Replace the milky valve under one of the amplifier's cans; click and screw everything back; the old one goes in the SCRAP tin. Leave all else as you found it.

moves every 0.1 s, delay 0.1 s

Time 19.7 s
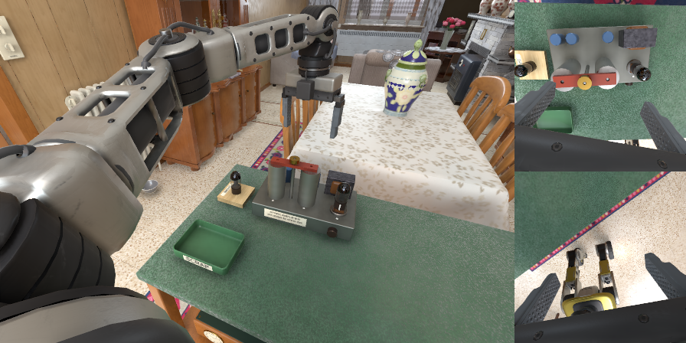C535 R584516255500600500570500428110e585479185 L525570385502600499581498442110e468524341 E545535

L488513510e497506501
L495504504e499501501
L499500501500499500500
hold
hold
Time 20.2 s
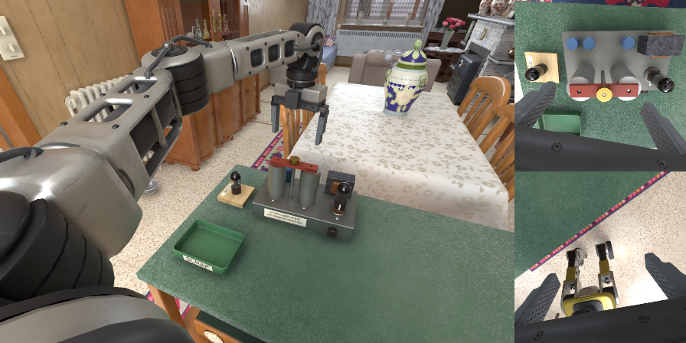C535 R584516255500600500570500428110e584478185 L522574388500600500582500443110e468526341 E545535

L500508494500503500460
L500518488500505500460
L499526488500506500460
L499529490500507500471
L500524494500505500500
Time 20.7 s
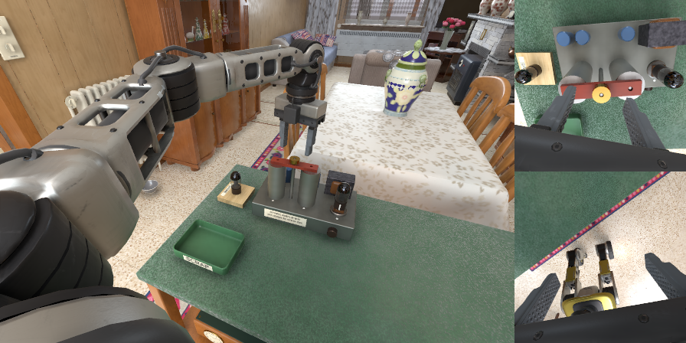C535 R584516255500600500570500428110e585479185 L522584383500600500577500436042e463531342 E545535

L500517498
L500509500
hold
hold
hold
L500500500500476500472
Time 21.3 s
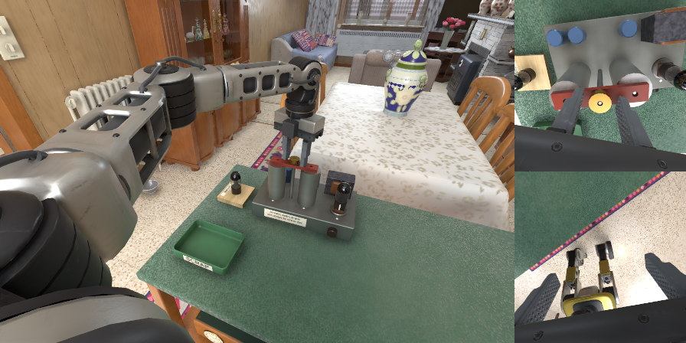C535 R584516255500600500570500428110e584478185 L522589383500600500576500435042e462533342 E545535

L500500500500452500500
L500500500500444500500
L500499500500444500500
L500499500500444500500
L500499500500443500500
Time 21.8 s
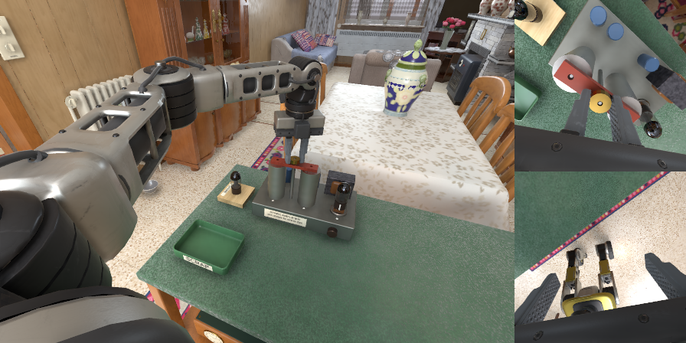C535 R584516255500600500570500428110e585479185 L522589383500600500596500529025e462533342 E545535

L500499499500443500500e502496501
L501499499500443500500
L501499500500444500500
L501499500500444500500
L501499500500443500500
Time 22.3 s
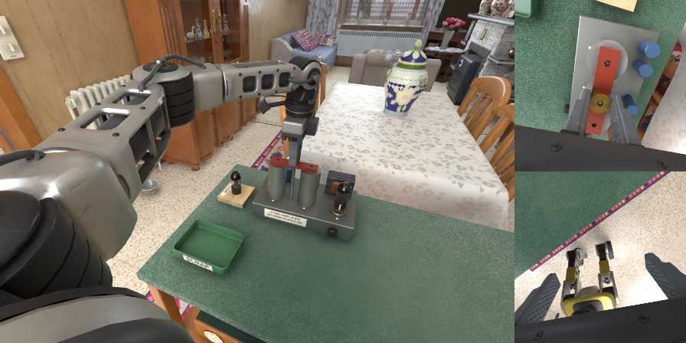C535 R584516255500600500570500428110e585479185 L522588383500600500519500598025e462532342 E545535

L501498500500443500500
L501498500500444500500
L501498500500444500500e502496500
L501498500500443500500
L501498500500443500500
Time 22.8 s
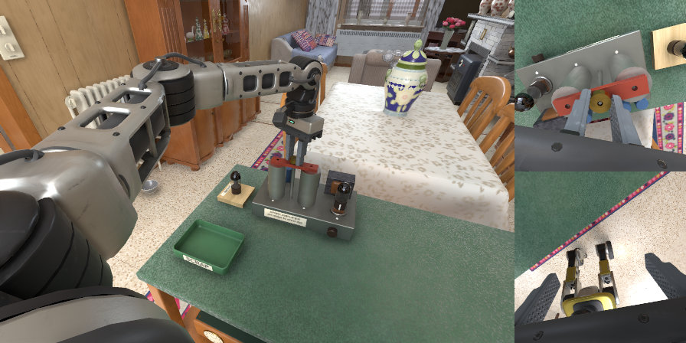C535 R584516255500600500570500428110e585478185 L522588383500600500422500562025e462531342 E545535

L501498500500444500500
L501498501500444500500
L501498501500443500500
L500498501500443500500
L500497501500443500500e501494500
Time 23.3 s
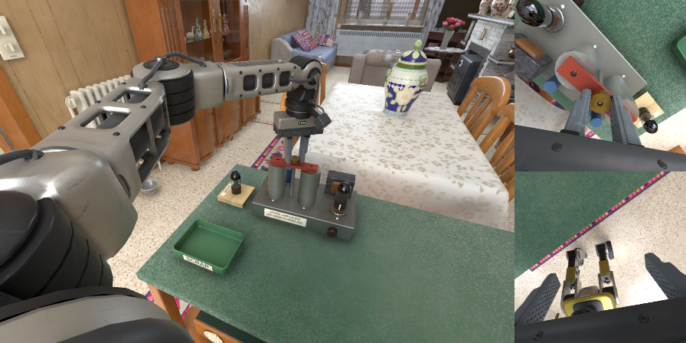C535 R584516255500600500570500428110e584478185 L522588383500600500408500460025e462531342 E545535

L500497501500443500500
L500497500500444500500
L500497500500444501500
L500497500500443501500
L500497500500447500500
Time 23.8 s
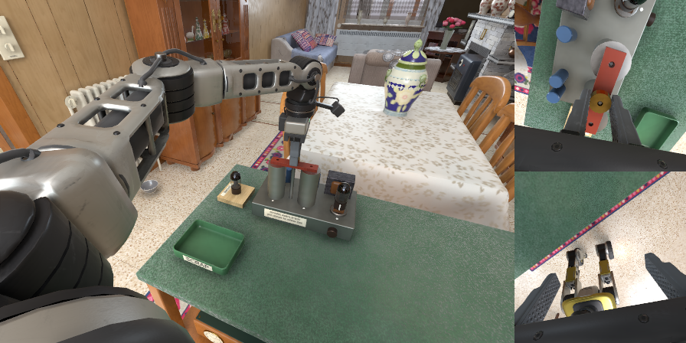C535 R584516255500600500570500428110e584478185 L522588383500600500492500400025e462530342 E545535

L500497500500468500500
L500497500500489500500
hold
hold
L500500500
hold
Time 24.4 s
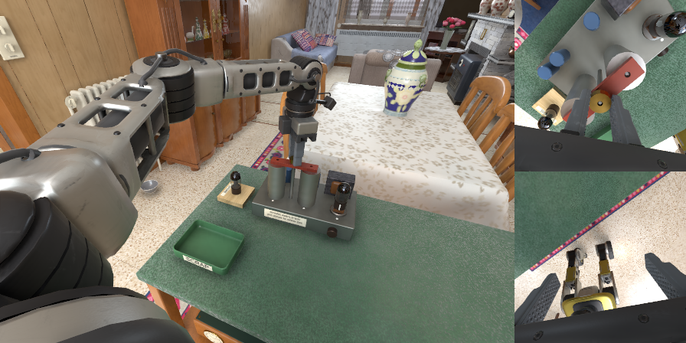C535 R584516255500600500570500428110e584478185 L522588383500600500521500402025e462530342 E545535

hold
hold
L500498500500524500510
L500497500500548500509
L499499499500555500500
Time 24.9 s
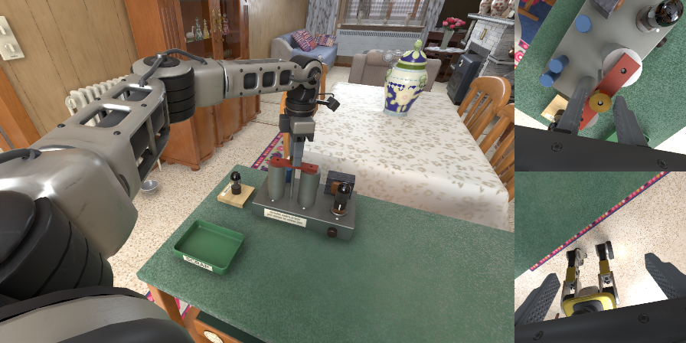C535 R584516255500600500570500428110e585479185 L522588383500600500486500401034e463530342 E545535

L499501499500556500500
L500501500500556500500
L500500500500556500500
L500500500500556500500
L500501500500556500500
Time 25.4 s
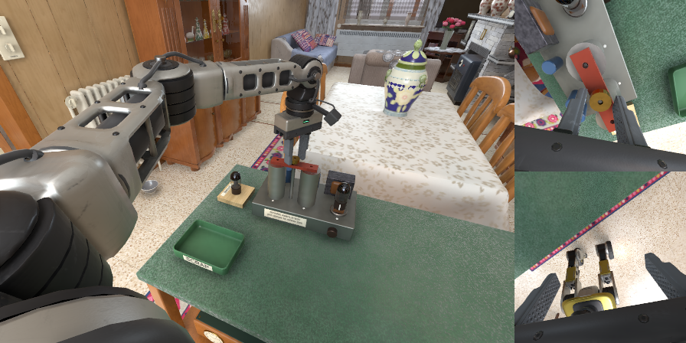C535 R584516255500600500570500428110e585479185 L522588383500600500406500465034e462531342 E545535

L500501500500556500500
L500500500500556500500e499497499
L500500500500556500500
L500500500500557499500
L500500500500557499500
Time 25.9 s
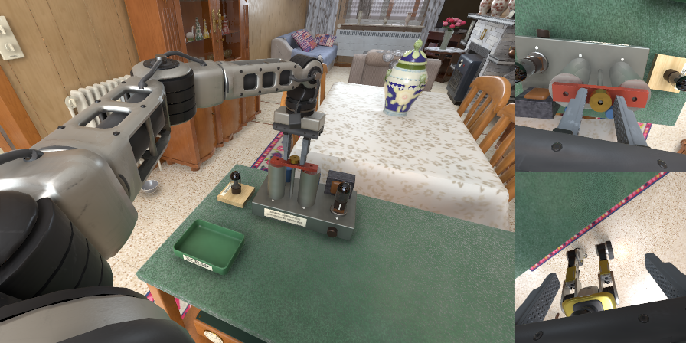C535 R584516255500600500570500428110e584478185 L522588383500600500425500567034e462531342 E545535

L500500500500556500500
L500500500500556500500
L500500500500556500500
L500501500500556500500
L500500500500556500500
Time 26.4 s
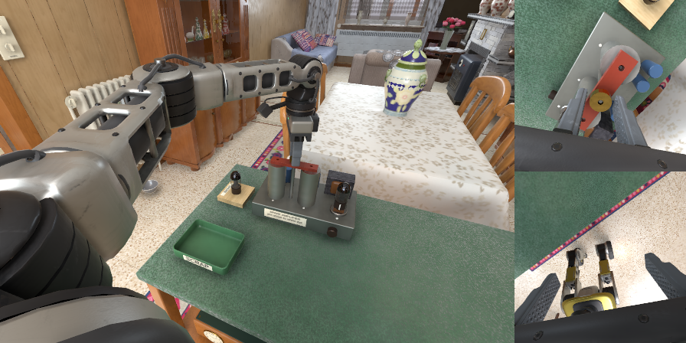C535 R584516255500600500570500428110e584478185 L522588383500600500523500597034e462532342 E545535

L500500500500556500500
L500500500500556500500e500499500
L500500500500556500500
L500501500500556499500
L500501500500556500500
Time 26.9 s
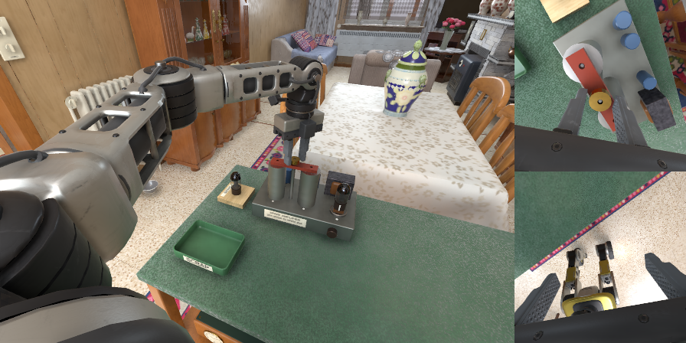C535 R584516255500600500570500428110e585479185 L522589383500600500597500526034e462533342 E545535

L500500500500556500500
L500500500500556500500
L499500501500552500500
L500500500500532500500
L500500500500511500500
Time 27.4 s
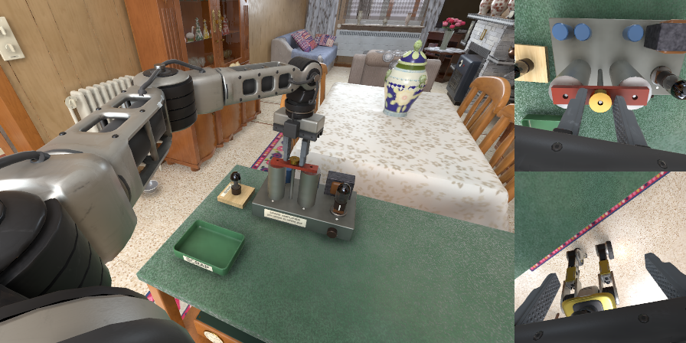C535 R584516255500600500570500428110e585479185 L522589383500600500579500439034e462534342 E545535

hold
hold
L500500500500476500484e501495500
L500500500500452500500
L500499500500444500500
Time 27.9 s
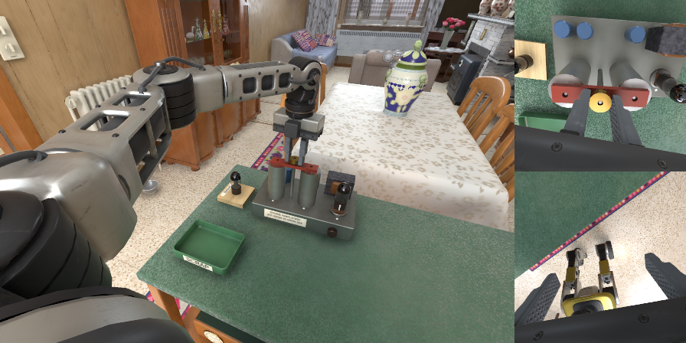C535 R584516255500600500570500428110e585479185 L522588383500600500595500469026e462532342 E545535

L500499500500444500500
L500499500500444500500
L500499500500443500490
L500498500500443500500
L500498500500444500500
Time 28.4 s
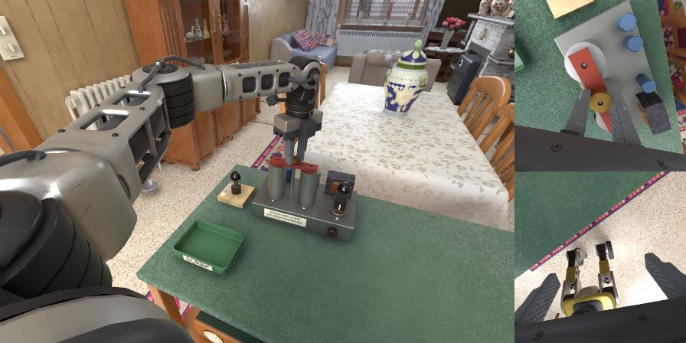C535 R584516255500600500570500428110e584478185 L522588383500600500572500569026e462532342 E545535

L500498500500444500500
L500498500500444500500
L500498500500444500500e501496500
L500498500499444500500
L500498500499444500500
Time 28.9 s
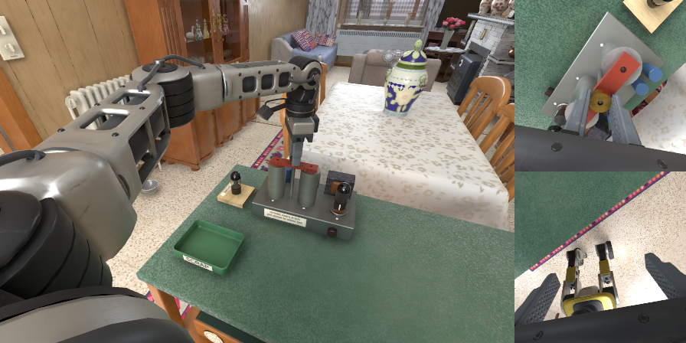C535 R584516255500600500570500428110e584478185 L522588383500600500474500596026e462532342 E545535

L500498500500444500500
L500498500500444500500
L500497500500443500500
L500497500500443500500
L500497500500444500500e501496500
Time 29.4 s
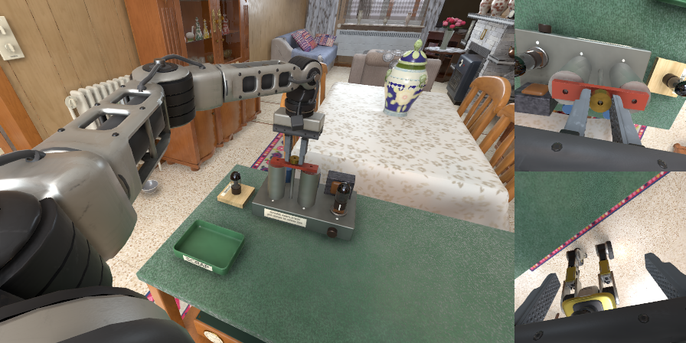C535 R584516255500600500570500428110e585479185 L522588383500600500402500522026e462532342 E545535

L500497499500444500500
L500497499499444500500
L500497499499444500500
L500497500500444500500
L500497500500444500500e501496500
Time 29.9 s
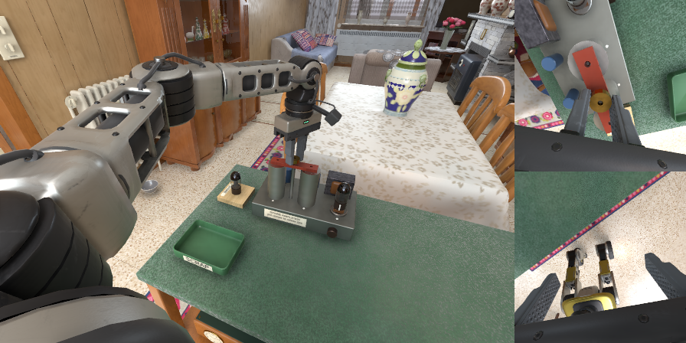C535 R584516255500600500570500428110e585479185 L522588383500600500434500425026e462531342 E545535

L500497500500444500500
L500496500500444500500
L500496500500447500500
L500496500500467500500
hold
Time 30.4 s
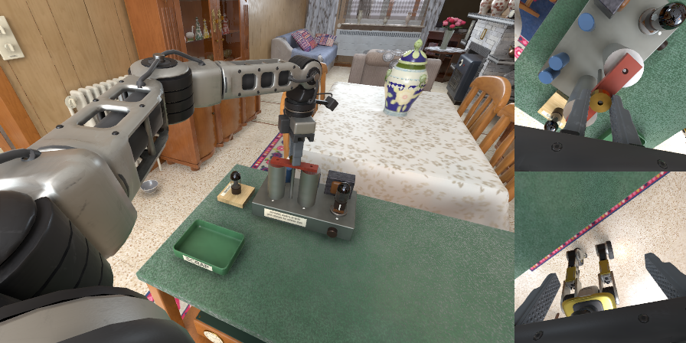C535 R584516255500600500570500428110e584478185 L522588383500600500520500402026e462530342 E545535

hold
L501496500500500500500
L500499499
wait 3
L500498500500524500510
L500497500500548500508
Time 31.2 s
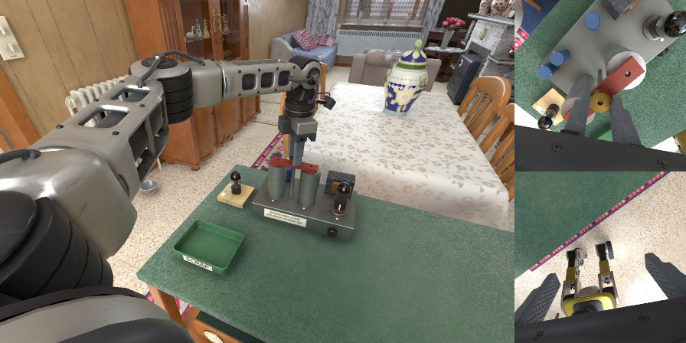C535 R584516255500600500570500428110e584479185 L522588383500600500507500400027e462530342 E545535

L500497500500556500500
L500500500500556501500
L500501500500556500500
L500501500500556500500
L500501500500556500500
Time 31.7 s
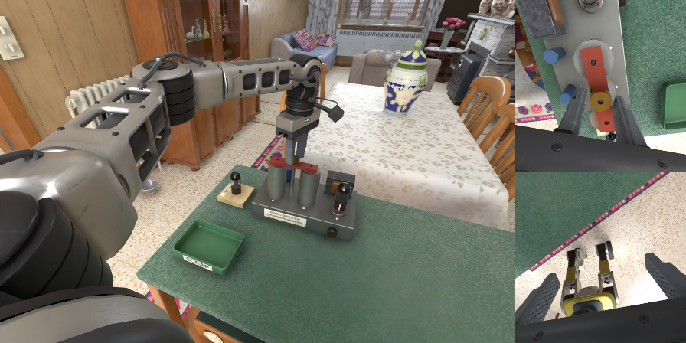C535 R584516255500600500570500428110e585479185 L522587383500600500416500446034e462531342 E545535

L500500500500556500500
L500500500500556500500
L500500500500556500500e499498499
L500500500500556500500
L500500500500556499500
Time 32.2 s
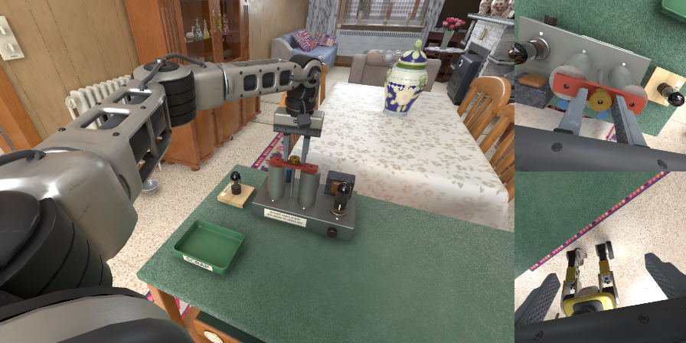C535 R584516255500600500570500428110e585479185 L522587383500600500413500549034e463531342 E545535

L500501500500556499500
L500501500501556500500
L500500500501556500500
L500500500500556500500
L500500500500556500500
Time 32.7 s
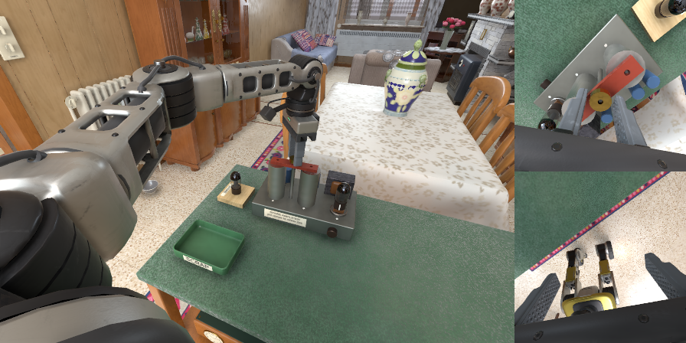C535 R584516255500600500570500428110e585479185 L522588383500600500501500600034e462533342 E545535

L500500500500556500500
L499500500500556500500e500497500
L499500500500556500500
L500500500500556500500
L500501500500556500500
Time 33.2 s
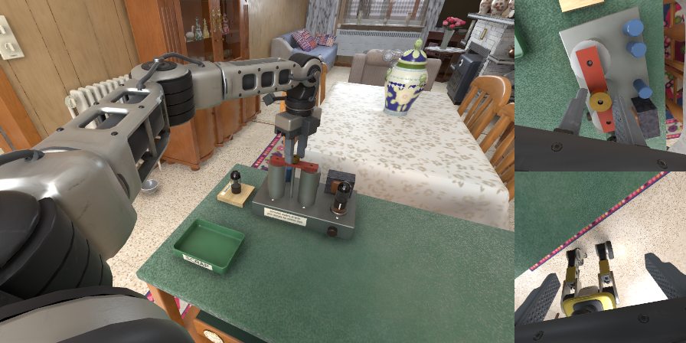C535 R584515255500600500570500428110e584478185 L522587383500600500589500546034e462532342 E545535

L500501500500556500500
L500500500500556500500
L500500500500557500500
L500500500500553500500
L500500500500532500500
